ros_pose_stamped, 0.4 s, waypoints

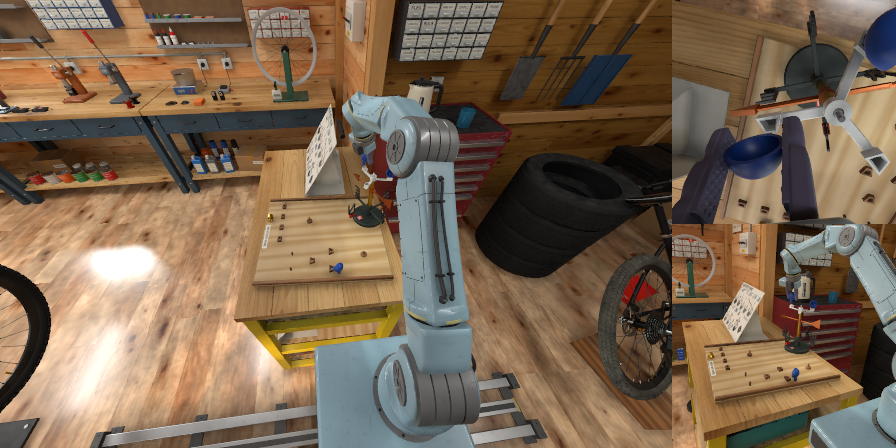R 712 -25 268, 15 -29 -94, -91 -41 -2, 36. Base. Camera 19 176 709, 67 -8 -74, -11 -99 0
pose: {position: {x: 0.7124, y: -0.0252, z: 0.2678}, orientation: {x: 0.826, y: -0.538, z: 0.146, w: 0.081}}
gripper: {position: 0.0362}
base: {forward: 0.0000, left: 0.0000, turn_left: 0.000}

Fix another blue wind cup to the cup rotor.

pose: {position: {x: 0.7118, y: -0.0309, z: 0.2623}, orientation: {x: 0.826, y: -0.539, z: 0.148, w: 0.076}}
gripper: {position: 0.0266}
base: {forward: 0.0000, left: -0.0002, turn_left: 0.000}
